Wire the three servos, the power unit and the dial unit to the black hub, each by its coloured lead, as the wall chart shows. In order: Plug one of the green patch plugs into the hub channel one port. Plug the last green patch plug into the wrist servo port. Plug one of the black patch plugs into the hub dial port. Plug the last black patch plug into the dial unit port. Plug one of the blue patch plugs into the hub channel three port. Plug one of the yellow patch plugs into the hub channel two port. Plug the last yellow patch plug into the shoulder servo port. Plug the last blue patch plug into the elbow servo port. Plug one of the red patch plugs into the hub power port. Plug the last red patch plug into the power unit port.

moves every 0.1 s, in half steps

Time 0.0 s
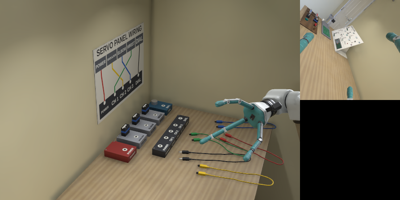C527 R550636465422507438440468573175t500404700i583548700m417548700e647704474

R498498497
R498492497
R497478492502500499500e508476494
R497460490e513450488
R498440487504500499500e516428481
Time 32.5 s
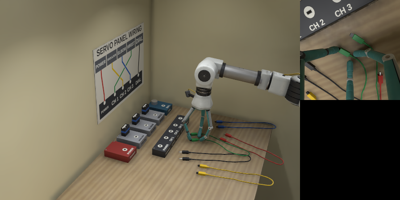C527 R550699559497600499599503517031t500465699i513508699m487508699e639636540

hold
Rt500499500
hold
hold
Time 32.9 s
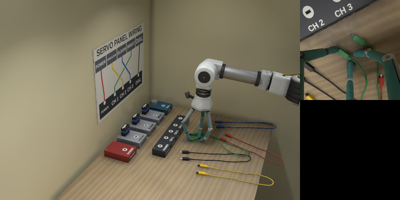C527 R550701559497600499598503517032t500464699i513508699m487508699e640635540

Rt500501500i501500500
Rt500502501
Rt500503501i501501501
hold
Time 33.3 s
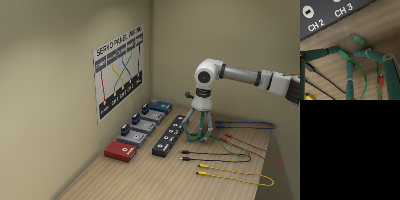C527 R550701559497600499598503517031t500464700i513508699m487508699e640635540

Rt500503500i497499501m504498501
Rt500501499i490495501m508496500
Rt500500498i491495501m507496500
Rt500498498m506497500
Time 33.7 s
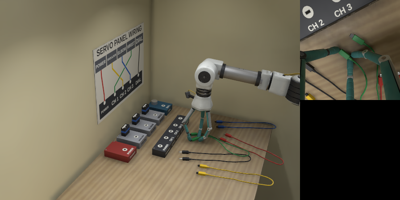C527 R550701560497600499598503517021t500466699i507504701m493505700e640635540

Rt500497498m504497499
Rt500497500m504497499
Rt500499501m501499499
Rt500501501m500500499
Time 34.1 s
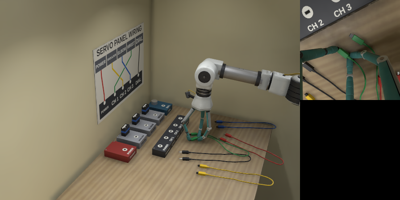C527 R550700560497600499598503517021t500462698i506503701m495502700e640635540

Rt500502501m500501500
hold
hold
Rt500501500
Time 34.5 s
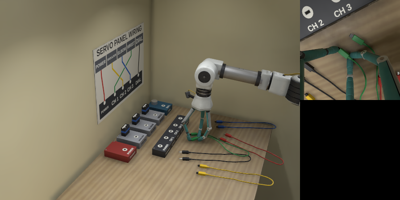C527 R550700560497600499598503517020t500464699i506503701m494503700e640635540

Rt500502500
hold
Rt500502500
hold
R501500494499500506500
R502496496497500517500
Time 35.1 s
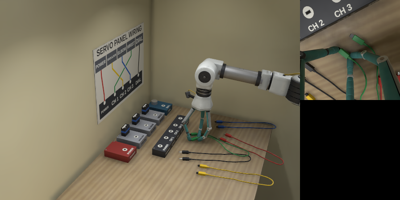C527 R550700560496600499598504517020t500465700i506504701m494504700e640635540

R505492496495500531500t500501500
R509490499492500540500t500500501m500499499
R509490499491500546500t500499500
R510490497491500549500t500499500i498499500
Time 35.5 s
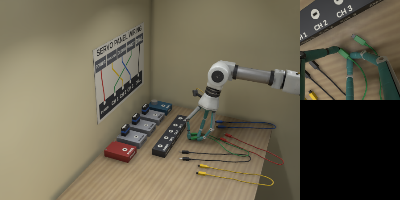C527 R549700559475597496595525517020t500464700i505503701m493503700e653633540

R512494499491500549500t500499499m501500500
R512496499491500549500t500500499
R512498499491500549500
R512498499491500549500t500501500
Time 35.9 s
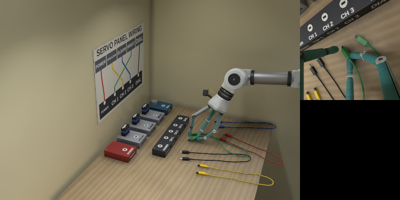C527 R549699559451587491585550516019t500464699i504503701m494503700e669627538

R513500501491500549500
R511502502491500549500
R512504503491502549500
R512504503491502549500
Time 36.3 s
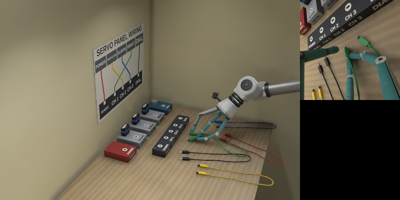C527 R550698559430570487569571513019t500465699i504503701m494503700e680623534

R511504505492502543500
R507504502495502531500
hold
hold
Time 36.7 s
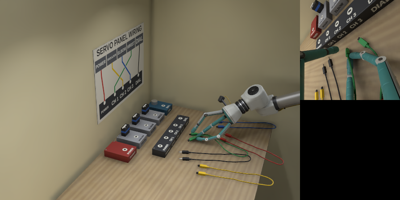C527 R550699559420558486557582510019t500465699i504503701m494503700e686627532

hold
hold
hold
Rt500504501i498499499m499501500
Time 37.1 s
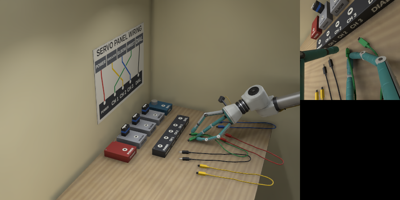C527 R550699559419557486557582510019t500465699i504503701m494504700e686627532

Rt500506502i502501499
Rt500506501i504501499
Rt500508500i504502499
Rt500509499
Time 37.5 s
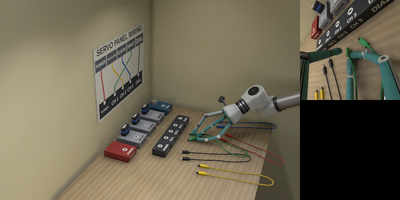C527 R550699559419557486557582510015t500474701i507504700m493504700e686627532

Rt500509500
Rt500509500
Rt500508500
Rt500505499
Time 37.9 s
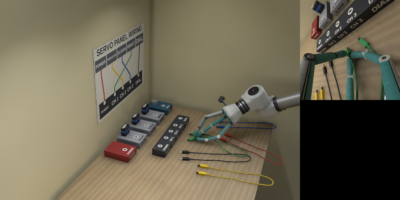C527 R550699559419557486557582510008t500486700i507504700m493504700e686627532

hold
hold
Rt500508499i495497498m504497498
hold
Rt500507499m504498498
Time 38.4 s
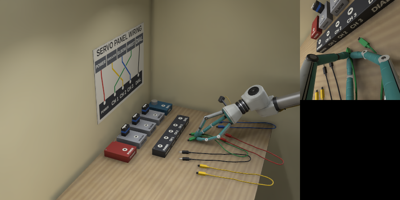C527 R550699559419557486557582510003t500492699i506504699m493504699e686627532

Rt500508499i493496497m507496497
Rt500509498i490494495m510494495
Rt500510498i489492495m511493495
Rt500511496
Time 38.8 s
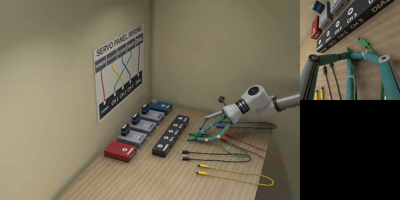C527 R550699559419557486556582510002t500494700i506504699m494504699e686627532

Rt500512495i490491495m511492495
Rt500512495i490490495m510491495
hold
hold
R496464495495512486500
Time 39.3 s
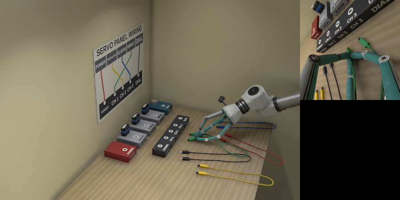C527 R550699559419557486556582510001t500494700i506504699m494504699e686627532

R490430493491524474500
R479404488487534462500
R472402486487540458500e452442513
R459412485484542455500
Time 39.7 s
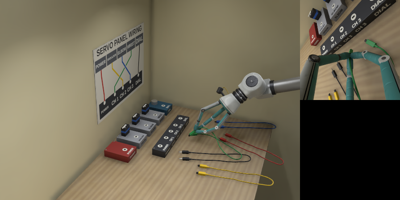C527 R548688558428569493570572496001t500494699i506504699m493504699e683617532

R449424488484544455500
R437438489486546453500
R429454490486548453500
R422464492486550453500
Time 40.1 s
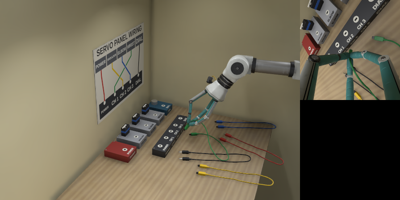C527 R539679556447585501582551473001t500494699i506503699m493504699e665625539

R417472491484550455500e269640505
R412474485484548455500
R409474477486546453500
R410482474487544452500
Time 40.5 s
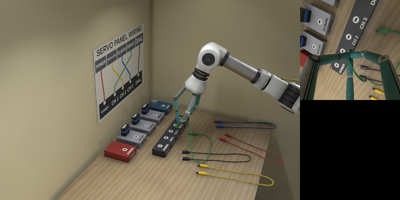C527 R528677556471596503581526447001t500494699i506503699m493504699e630643538

R411492476487542452500
R428512483490540455500
R450536489492534461500
R472538496494524472500
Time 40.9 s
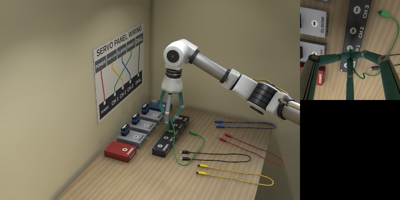C527 R517679553496600498570502429001t500494699i506503699m494504699e600638529

R489526498497514485500
hold
hold
hold
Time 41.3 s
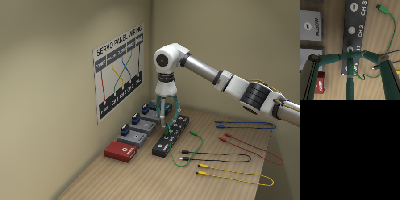C527 R516683553503600497565496424001t500494699i506503699m494504699e595636525

hold
R500502497
R499506498
R499508498
R500504497
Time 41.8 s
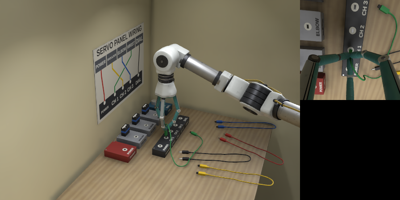C527 R515684553503600497565496424001t500494699i506503699m494504699e595637525

hold
R502496496
hold
hold
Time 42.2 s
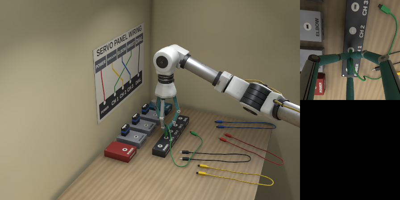C527 R515684553503600497565496424001t500494699i506503699m494504699e595637525

R501500494
R501506492
R505508494
R509510496t500503498i494498498m506496497
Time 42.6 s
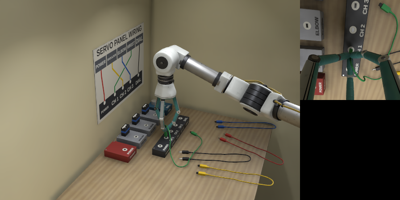C527 R515685553502600497566496425001t500494699i506503699m493504699e595637525

R509512499t500505498i492497497m510494496
R507518500t500507497i489496496m511492495
R504522499t500510497i488496495
R503526500i487496495
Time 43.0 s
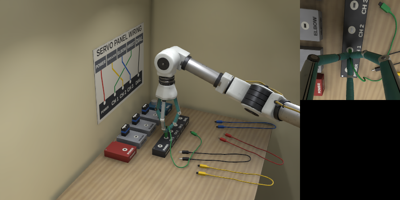C527 R516686553502600497566496425001t500494699i506503698m494504699e596638526

R503524500
hold
Rt500503500m506495499
Rt500505499m508494498
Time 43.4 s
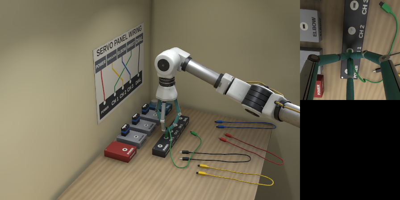C527 R516687553502600497565496424001t500494699i506503698m493504698e596639526

Rt500508498
Rt500510497m509494497
R503512498t500512496i490497497m510494497
R503506498m510493496
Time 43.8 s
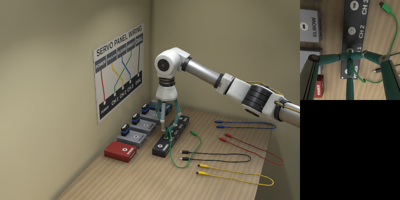C527 R516687553502600497565496424001t500494699i505503697m493504699e596639526

R503502498
R503496498
R503494498
Rt500503499m507495498
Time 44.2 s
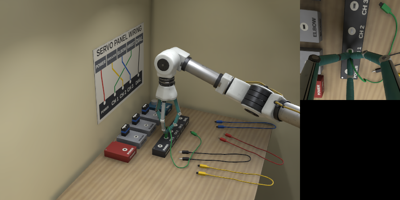C527 R516687553502600497565496424001t500494699i506504698m493505699e596639526

Rt500505498m509493497
Rt500506497m510492496
Rt500507496m511492495
Rt500509496
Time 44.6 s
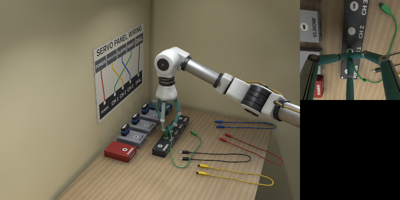C527 R516687553503600497565496425001t500494699i505503698m493504699e596639526

Rt500496498i506503499m499499498
Ri505503499m494502499
Ri505503499m495502499
Rt500493500i506504501m493504501
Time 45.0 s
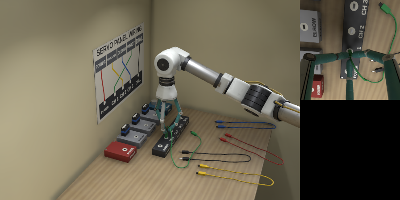C527 R516687553503600497565496425011t500490697i511506697m488506698e596639526

Rt500490501i504502501m497502501
Rt500489502i502501502m499501501
Rt500488502
Rt500489501
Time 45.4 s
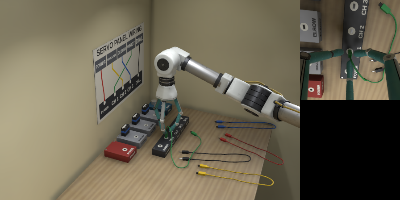C527 R516687553503600497565496424024t500477699i514508699m486507699e596639526

Rt500490501
hold
hold
hold
R504462495
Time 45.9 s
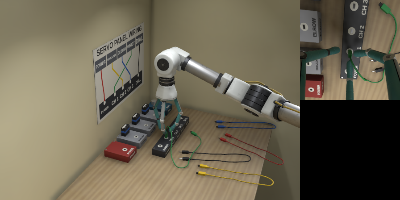C527 R516687553503600497565496425030t500467700i514508699m486507699e596639526

R508426497501498502500
R522400503501486502500
R545402514501468502500e525446517
R576432533502440503500e567454538
